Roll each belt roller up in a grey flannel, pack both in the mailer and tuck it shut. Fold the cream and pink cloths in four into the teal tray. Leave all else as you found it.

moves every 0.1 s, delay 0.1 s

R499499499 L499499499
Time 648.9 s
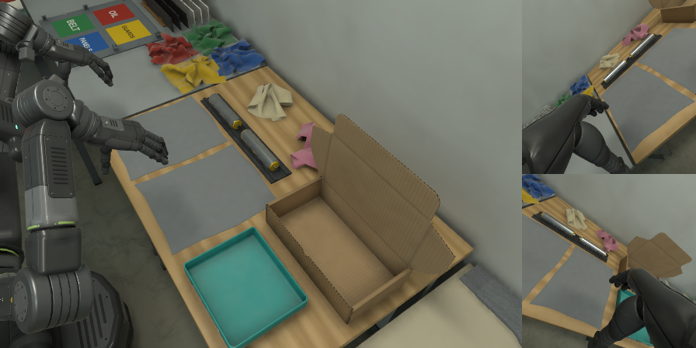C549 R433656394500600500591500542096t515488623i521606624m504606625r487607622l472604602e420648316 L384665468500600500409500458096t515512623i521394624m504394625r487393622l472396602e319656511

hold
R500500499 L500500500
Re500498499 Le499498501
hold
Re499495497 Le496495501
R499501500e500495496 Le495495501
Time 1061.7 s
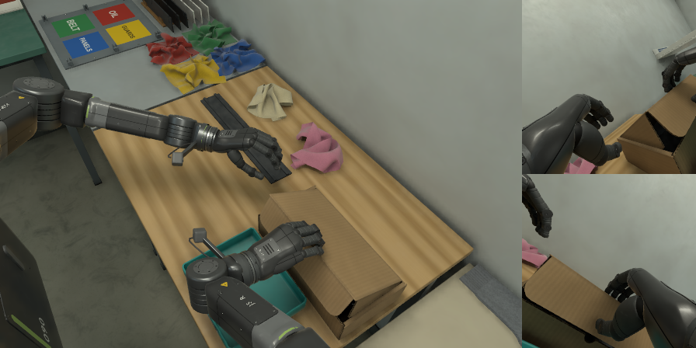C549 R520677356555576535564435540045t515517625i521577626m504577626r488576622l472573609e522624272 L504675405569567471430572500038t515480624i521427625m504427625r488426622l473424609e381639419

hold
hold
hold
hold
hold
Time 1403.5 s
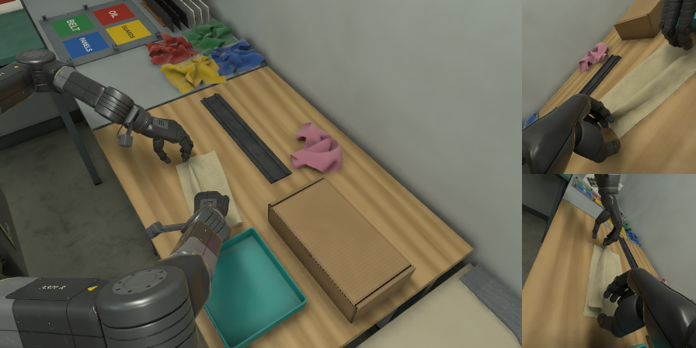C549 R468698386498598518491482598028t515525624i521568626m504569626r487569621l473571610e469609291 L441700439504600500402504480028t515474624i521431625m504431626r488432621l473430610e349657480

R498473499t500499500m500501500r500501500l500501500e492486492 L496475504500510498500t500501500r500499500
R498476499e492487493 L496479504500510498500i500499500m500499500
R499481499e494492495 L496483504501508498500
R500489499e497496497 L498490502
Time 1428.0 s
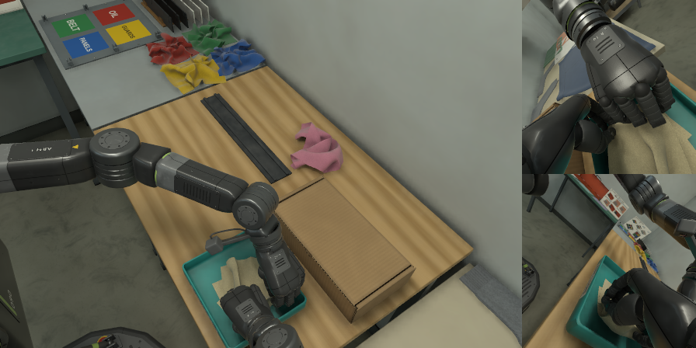C549 R488703330492596525446474580000t515551620i521556625m503557625r487552622l472554610e480633235 L507702342495599509446490583000t516454621i521440625m505445624r487446622l472445609e427649390

hold
R499499499499501500500 L498499500500501500500
R499499498498502499500 L498499500500502500500
R500499497496504497500e497500495 L498499500499503499500
R501499496495505496500 L498499501499505499500
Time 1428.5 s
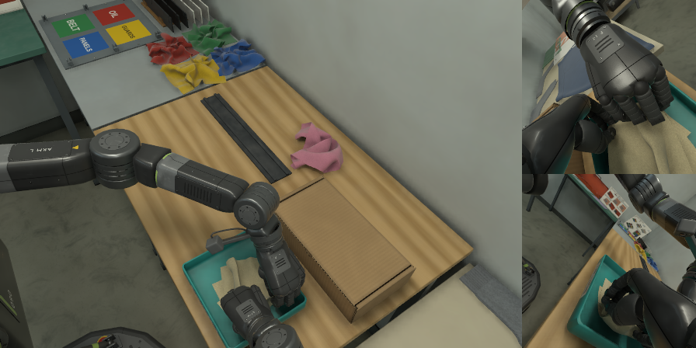C549 R488703329493597523447476581000t515551620i521556625m503557625r487552622l472554610e480632234 L507702342495599509447490584000t516454621i521440625m505445624r487446622l472445610e427649389

R502499496494506496500 L498499501498505499500
R502498496494506497500e498497496 L498498500498506499500e500502496
R502499496493506497500e498499498 L497499501499506499500
R502499496494506497500e498499497 L497499501499505499500m500505498
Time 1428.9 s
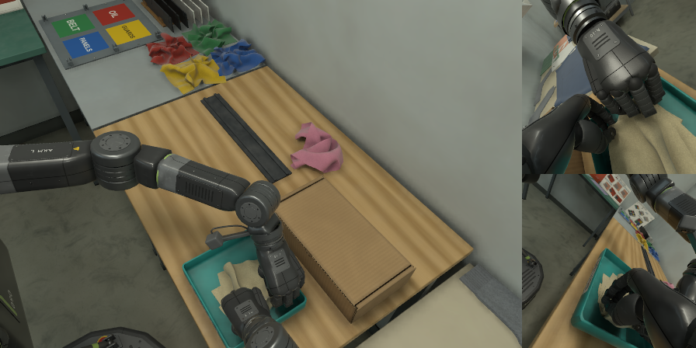C549 R490703327500599515453486587000t515551620i521556625m503557625r487552622l472554610e479631232 L507702342497600507454493588000t516454621i521440625m505445624r487446622l472445610e427650389

R502499497494506497500e500497498 L498499500498505500500
R502499496494506497500 L498499501498506500500
R502499497494505497500 L498499500498505499500
R501499498496505498500e500500499 L498500500499504499500
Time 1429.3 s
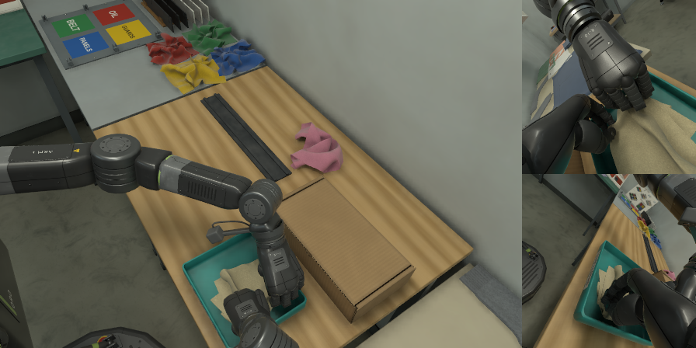C549 R491703325505600506461496592000t515552620i521556625m503557625r487552622l472554610e478629232 L506703342498600504461495592000t516454621i521440625m504445624r487446622l472445610e427651388

R500499499497503499500
L498499500
hold
hold
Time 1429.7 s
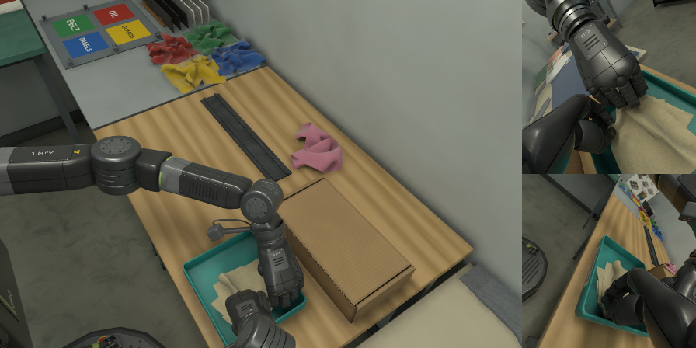C549 R492703324506600503464500593000t515552620i521556625m503557625r487552622l472554610e478630232 L506703342498600504464496593000t516454621i521440625m504445624r487446622l472445610e427651387

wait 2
R497494503500498500500 L498494501498498499500
R494490506501495500500 L498490502496496498500
R492485510501493500500 L498486504495493496500e494496523
R491483511501491500500 L497483504494491496500e492492527
